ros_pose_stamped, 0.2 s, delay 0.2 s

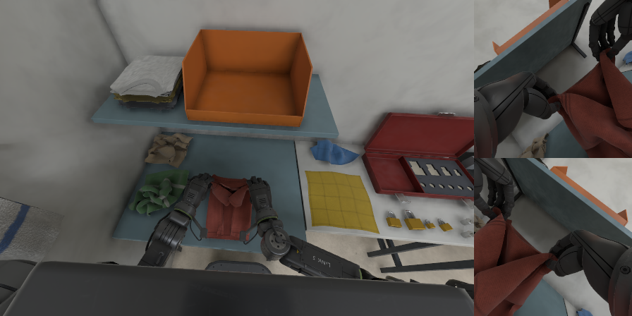R 393 -29 935, 73 19 -66, 64 17 75, 0, tips 14 37 102, 18 50 105, 3 48 105, -11 44 102, -23 45 92. L 396 112 932, 71 -24 -67, -63 22 -75, 2, tips 14 -35 102, 18 -51 106, 3 -49 105, -11 -45 102, -23 -46 92. Base. Head 3 54. Camera 123 4 1473, 58 3 -81, 5 -100 0
right_pose: {position: {x: 0.3925, y: -0.0285, z: 0.9352}, orientation: {x: 0.556, y: 0.722, z: 0.325, w: 0.252}}
right_gripper: {position: 0.0000}
right_thumb: {thumb_x: 0.0140, thumb_y: 0.0370, thumb_z: 0.1020}
right_index: {index_x: 0.0179, index_y: 0.0500, index_z: 0.1054}
right_middle: {middle_x: 0.0034, middle_y: 0.0481, middle_z: 0.1048}
right_ring: {ring_x: -0.0111, ring_y: 0.0442, ring_z: 0.1021}
right_little: {little_x: -0.0234, little_y: 0.0451, little_z: 0.0921}
left_pose: {position: {x: 0.3962, y: 0.1119, z: 0.9323}, orientation: {x: -0.529, y: 0.744, z: -0.331, w: 0.240}}
left_gripper: {position: 0.0019}
left_thumb: {thumb_x: 0.0143, thumb_y: -0.0355, thumb_z: 0.1022}
left_index: {index_x: 0.0177, index_y: -0.0506, index_z: 0.1055}
left_middle: {middle_x: 0.0030, middle_y: -0.0495, middle_z: 0.1049}
left_ring: {ring_x: -0.0110, ring_y: -0.0450, ring_z: 0.1018}
left_little: {little_x: -0.0233, little_y: -0.0456, little_z: 0.0920}
base: {forward: 0.0000, left: 0.0000, turn_left: 0.000}
head: {pan: 0.051, tilt: 0.950}

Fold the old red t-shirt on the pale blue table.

right_pose: {position: {x: 0.3633, y: -0.0277, z: 0.9223}, orientation: {x: 0.551, y: 0.718, z: 0.336, w: 0.262}}
right_thumb: {thumb_x: 0.0141, thumb_y: 0.0478, thumb_z: 0.0971}
right_index: {index_x: 0.0172, index_y: 0.0399, index_z: 0.1014}
right_middle: {middle_x: 0.0038, middle_y: 0.0446, middle_z: 0.1036}
right_ring: {ring_x: -0.0110, ring_y: 0.0433, ring_z: 0.1017}
right_little: {little_x: -0.0233, little_y: 0.0450, little_z: 0.0921}
left_pose: {position: {x: 0.3674, y: 0.1120, z: 0.9186}, orientation: {x: -0.525, y: 0.739, z: -0.341, w: 0.247}}
left_gripper: {position: 0.0000}
left_thumb: {thumb_x: 0.0149, thumb_y: -0.0467, thumb_z: 0.0975}
left_index: {index_x: 0.0168, index_y: -0.0403, index_z: 0.1019}
left_middle: {middle_x: 0.0033, middle_y: -0.0455, middle_z: 0.1030}
left_ring: {ring_x: -0.0108, ring_y: -0.0454, ring_z: 0.1023}
base: {forward: -0.0002, left: -0.0002, turn_left: 0.000}
head: {pan: 0.049, tilt: 0.950}
